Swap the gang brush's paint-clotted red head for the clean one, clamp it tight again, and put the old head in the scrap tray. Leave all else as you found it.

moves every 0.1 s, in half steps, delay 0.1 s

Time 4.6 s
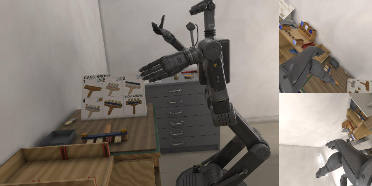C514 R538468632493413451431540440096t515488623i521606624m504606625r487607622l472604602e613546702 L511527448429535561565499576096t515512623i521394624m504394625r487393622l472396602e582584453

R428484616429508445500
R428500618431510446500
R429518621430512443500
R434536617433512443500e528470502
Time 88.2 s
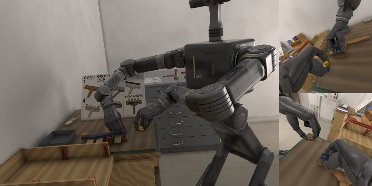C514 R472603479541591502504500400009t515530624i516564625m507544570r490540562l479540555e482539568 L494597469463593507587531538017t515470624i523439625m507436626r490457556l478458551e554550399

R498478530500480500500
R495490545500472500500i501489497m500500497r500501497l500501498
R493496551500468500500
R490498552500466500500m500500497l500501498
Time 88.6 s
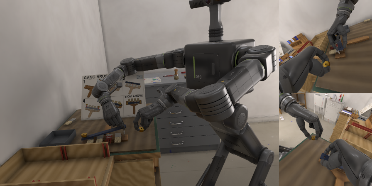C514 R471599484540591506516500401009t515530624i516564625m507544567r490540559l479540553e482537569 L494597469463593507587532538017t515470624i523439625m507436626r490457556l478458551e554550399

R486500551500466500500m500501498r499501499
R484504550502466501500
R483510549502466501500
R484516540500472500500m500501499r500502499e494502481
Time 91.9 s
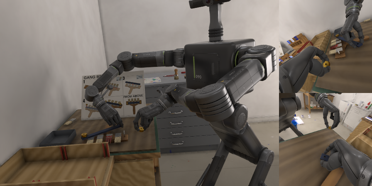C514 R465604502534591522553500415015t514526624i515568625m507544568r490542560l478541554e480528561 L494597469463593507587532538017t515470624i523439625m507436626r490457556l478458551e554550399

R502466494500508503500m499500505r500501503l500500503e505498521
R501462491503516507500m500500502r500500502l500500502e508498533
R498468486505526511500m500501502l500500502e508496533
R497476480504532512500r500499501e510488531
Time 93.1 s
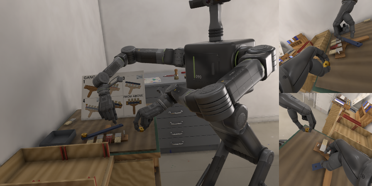C514 R461593492525596509493511401016t514525624i515569625m507544574r490540566l478539559e485520575 L494597469463593507587531538016t516470624i524440625m505437626r490457556l478458551e554550399

R498490479500538510500e505492511 Le496492502
R498492479500538510500e504496508
R495490479501538508500e503500507
R495492479500540507500e500504503
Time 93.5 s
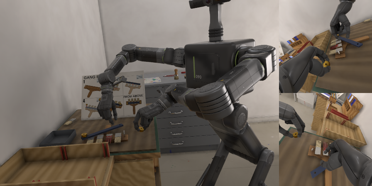C514 R460592488520598504466510406016t514525624i515569625m507544574r490540566l478540559e486517577 L494597469463593507587532538016t516470624i524440625m505437626r490457556l478458551e554549399

R496492478498540506500 Lt500483495m501510496
R498494479498540506500e497498493
R496492478498540506500e495500489
R498496479498540506500
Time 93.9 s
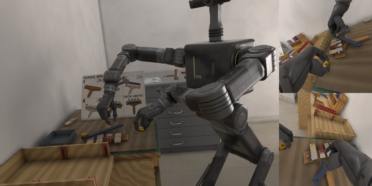C514 R458591483516599498441507420016t514525624i515569625m507544574r490540566l478540559e486517576 L494597469463593507587532538017t515470624i524440625m506436626r490457556l478458551e554549399

R495496479498540506500
R495496479497540505500
R496498478496540502500
R497500480496540502500
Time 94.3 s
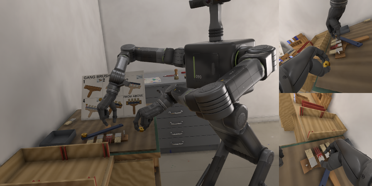C514 R457591479511599492421504439016t514525624i515569625m507544574r490540566l478540559e484517572 L494597469463593507587532538017t515470624i524440625m506436626r490457556l478458551e554549399

R498500479496540502500
R498502479496540502500
R496502478494540501500
R495502479494538501500e489502463
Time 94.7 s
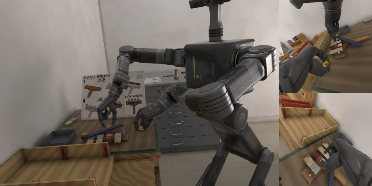C514 R455591474507599486407501464016t514525624i515569625m507544574r490540566l478540559e482518566 L494597469463593507587532538017t515470624i524440625m506436626r490457556l478458551e554549399

R495502479494540501500e490502456
R498506479494536501500e490506459
R500518483494530501500e489514463
R499522487496522499500
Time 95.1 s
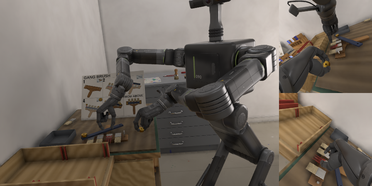C514 R454593470502598481401500489016t514525624i515569625m507544574r490540566l478539559e480519558 L494597469463593507587531538017t515470624i524440625m506436626r490457556l478458551e554549399

R501522496498512499500
R501514498
hold
hold
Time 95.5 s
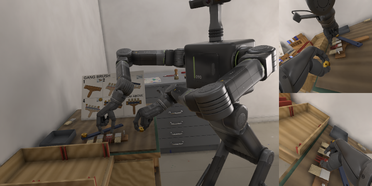C514 R453597469501598479400500497016t514525624i515569625m507544574r490540566l478539559e479522554 L494597469463593507587532538017t515470624i524440625m506436626r490457556l478458551e553549399

hold
R504506501
R504516501
R503528502499498502500
R503532502
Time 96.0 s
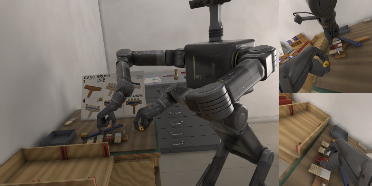C514 R454599469501598480400501497016t514525624i515569625m507544574r490540566l478540559e479523554 L494597469463593507587532538017t515470624i524440625m506436626r490457556l478458551e553549399

R504532501
R503526500
R503518500
R503508500
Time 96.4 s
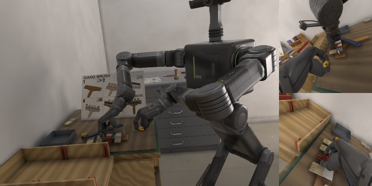C514 R454606469501598479400500496016t514525624i515569625m507544574r490540566l478540559e478527553 L494597469463593507587532538017t515470624i524440625m506436626r490457556l478458551e553549399

R503502500
Rt501499500
hold
hold
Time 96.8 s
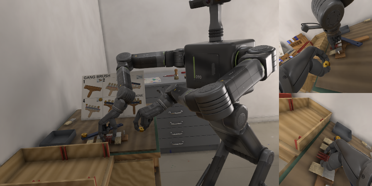C514 R454607469501598479400500496015t515526624i515569625m507544574r490540566l478539559e478528553 L494597469463593507587532538017t515470624i524440625m506436626r490457556l478458551e553549399

hold
Rt500504500i500495500
hold
Rt500501500i500497500
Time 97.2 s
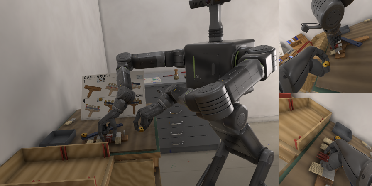C514 R454607470501598479400500496015t515526624i515568626m507544574r490540566l478540559e478528553 L494597469463593507587532538017t515470624i524440625m506436626r490457556l478458551e553549399

Rt500504499i501495498
Rt501510498i502490497m500500497r500500497l501500498
Rt501515496i502486496
R504494498m500500497r500500497l501500497
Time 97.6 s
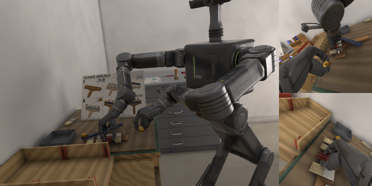C514 R454607470501598479400500496013t515526624i516566625m507544573r490540565l479540559e478528553 L494597469463593507587532538017t515470624i524440625m506436626r490457556l478458551e553549399

R504488498m500500497r500500497
R501478498m500500497r500500497l500500498e500482503
R501464498i502486496m500500497r500500497l500500498
R498454503
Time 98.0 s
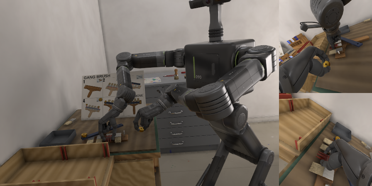C514 R454605469501598479400500496012t515528624i516566625m507544569r490540561l479540556e478527553 L494597469463593507587532538017t515470624i524440625m506436626r490457556l478458551e553549399

R492446511m500500497r500501497l500501498
R475448529500504500500
R453460550500506500500m500500497r500501498l500501498e510480549
R435474567502506501500e513488554
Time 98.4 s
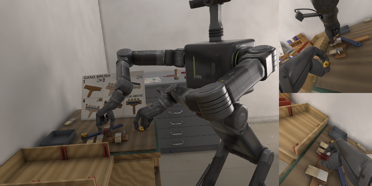C514 R451596472500598479400500497012t515528624i516566625m507544566r490541558l479541553e479522558 L494597469463593507587532538017t515470624i524440625m506436626r490457556l478458551e553549399

R426482573502508501500m500501498r499501499l500501498e515494555
R424490576500508500500e515500548
R424494576500508500500e515502545
R424498576500508500500t502513497r500501499e514506539
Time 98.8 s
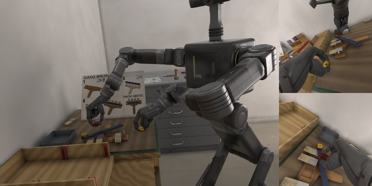C514 R436592487500598479400500502012t515528624i516566625m507545563r490542557l478542551e482520569 L494597469463593507587531538017t515470624i524440625m506436626r490457556l478458551e554549399

R426502577500508500500e513508534
R427512576500508500500e508510523
R426518573500508503500e507512515
R429524572500508503500
